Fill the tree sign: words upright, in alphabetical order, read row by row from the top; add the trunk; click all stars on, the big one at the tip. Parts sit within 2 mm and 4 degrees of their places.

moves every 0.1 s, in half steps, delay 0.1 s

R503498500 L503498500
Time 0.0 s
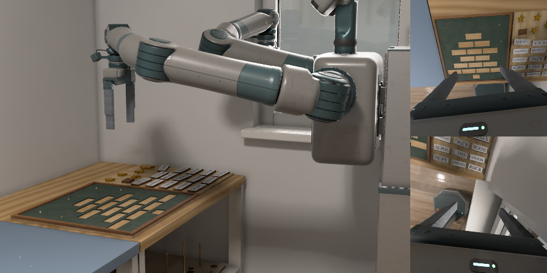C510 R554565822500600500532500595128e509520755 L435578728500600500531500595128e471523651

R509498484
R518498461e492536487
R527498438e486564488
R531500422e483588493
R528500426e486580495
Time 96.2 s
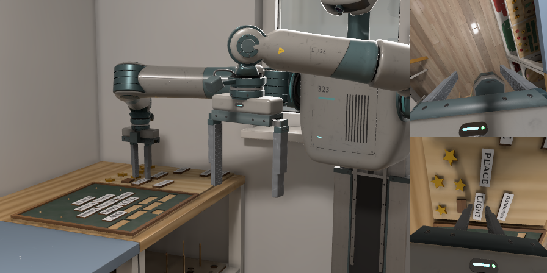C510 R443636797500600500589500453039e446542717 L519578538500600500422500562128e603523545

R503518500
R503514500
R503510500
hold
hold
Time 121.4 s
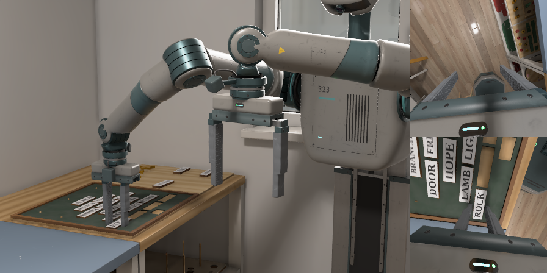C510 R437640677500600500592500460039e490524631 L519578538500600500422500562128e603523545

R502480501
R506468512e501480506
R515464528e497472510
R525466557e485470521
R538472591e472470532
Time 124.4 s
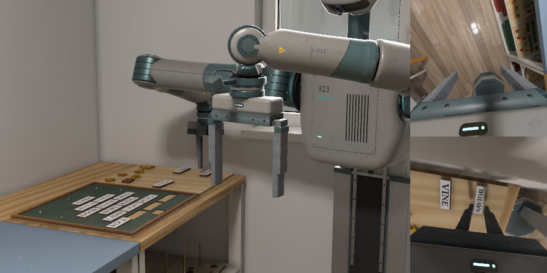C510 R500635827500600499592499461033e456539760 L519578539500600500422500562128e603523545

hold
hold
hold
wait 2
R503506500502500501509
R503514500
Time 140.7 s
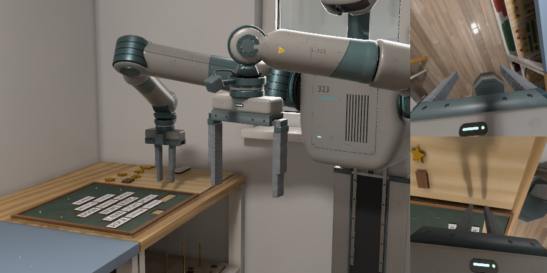C510 R467633774500600500592500460033e450523700 L519578539500600500422500562128e603523545

R534498684502502501500
R533498681
R532498682
R533500681
R531502674
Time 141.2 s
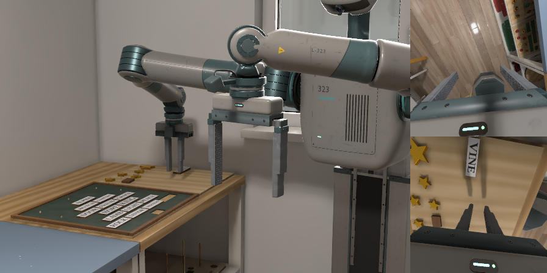C510 R472633810500600500591500459033e449531733 L519578539500600500422500562128e603523545

R530506661
R525508638
R522510611
R515510579
R509508553
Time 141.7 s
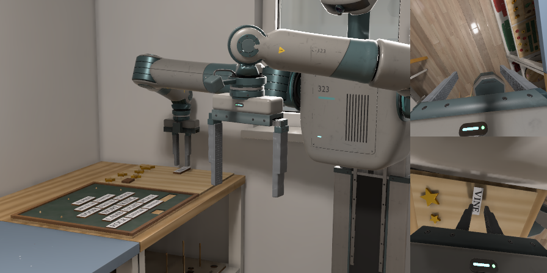C510 R478634838501600500591499459033e456539760 L519578539500600500422500562128e603523545

R505506531
hold
hold
hold
hold
hold
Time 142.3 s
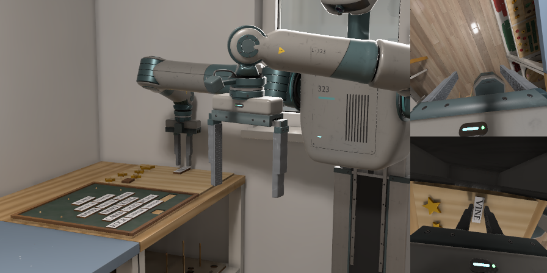C510 R478636844500600501591500459033e459541766 L519578538500600500422500562128e603523545

R502506501499500502509
R500512500
R502518501497500500500
R500518500
R502516501
R501512498
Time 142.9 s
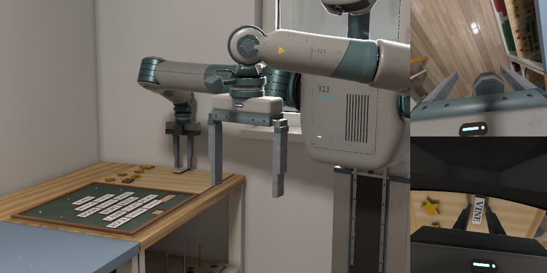C510 R478638844500600500591500459042e460541767 L519578538500600500422500562128e603523545

R503506500
hold
hold
hold
R502498501500500500482
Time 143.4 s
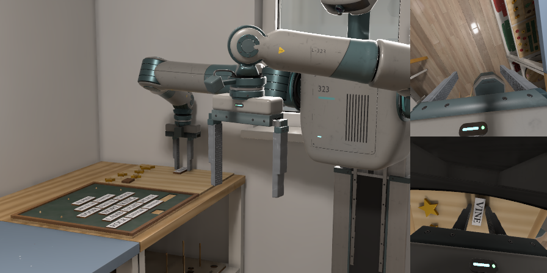C510 R478640844500600499591500459042e460542768 L519578538500600500422500562128e603523545

hold
hold
hold
R503492500500500500492
R503482500
R503474492502492501500
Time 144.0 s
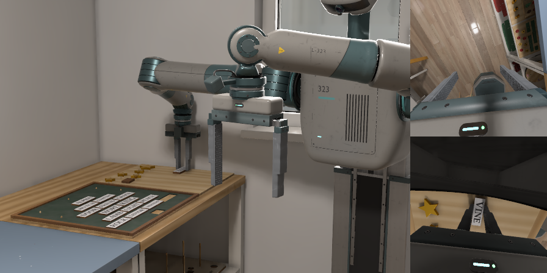C510 R478639844500600499591500459029e460542768 L519578538500600500422500562128e603523545

R500468476502478501500
R497468449500456500504
R492470421500428500500
R492476394498404499500
R490482373498384499500
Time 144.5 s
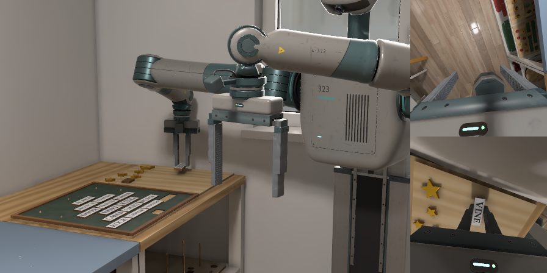C510 R477634836500600500599500483029e457539761 L519578538500600500422500562128e603523545

R488488359498372499500
R488492351498364499500
R487496349500362500500
R489498347498362499500
R487498349498362499500
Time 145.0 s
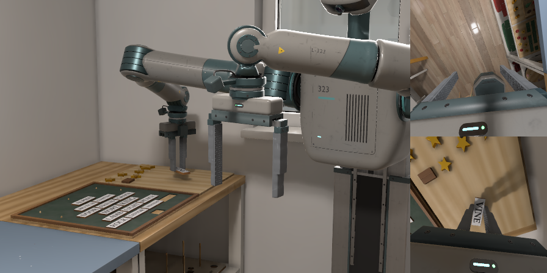C510 R474632808499600501576500565029e450531738 L519578538500600500422500562128e603523545

R489498350498362499500
R487498349498360499500
R489498350500360500500
R489500347500360500500
R490500348500362500500
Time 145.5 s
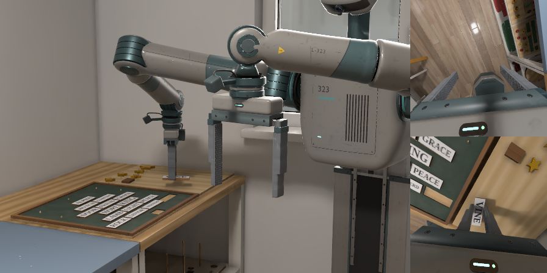C510 R470633776500600500484500599029e449522706 L519578538500600500422500562128e603523545

R490504355500368500500
R491508368498378499500
R492514387498394499500
R495516408498414499500
R496516433500438500500
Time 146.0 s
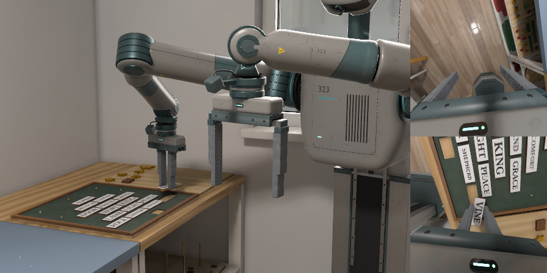C510 R468634752500600500421500562029e454521685 L519578538500600500422500562128e603523545

R498512454499458502500
R499508474499476502500
hold
hold
hold
